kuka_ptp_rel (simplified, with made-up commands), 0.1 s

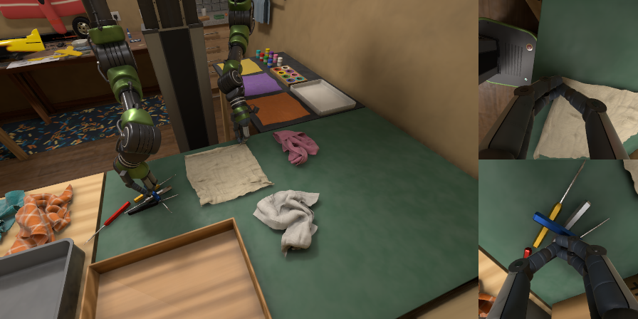R joints -7 9 73 -34 -104 -59, 476 -232 49, -1 0 -100, 43 90 0, 0, tips 0 -5 144, 12 5 146, -12 3 146. L joints -28 -30 103 -40 -41 -119, 314 158 25, 9 0 -100, 98 17 9, 0, tips 0 5 146, 12 -2 147, -12 -3 147. Torso joints 760. Base. Camera 986 -65 600, -68 21 -70, 32 95 -4

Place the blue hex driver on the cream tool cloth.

R: PTP_REL {A1 0.00, A2 0.40, A3 -1.78, A4 0.15, A5 1.16, A6 0.77}
R: SET_thumb({thumb_x 0.0, thumb_y -2.1, thumb_z 1.4})
R: SET_index({index_x 0.0, index_y 1.8, index_z 0.3})
R: SET_middle({middle_x 0.0, middle_y 2.4, middle_z 1.7})
L: PTP_REL {A1 0.00, A2 0.48, A3 -1.59, A4 -0.91, A5 0.82, A6 1.18}
SET_torso({t1 7.2})
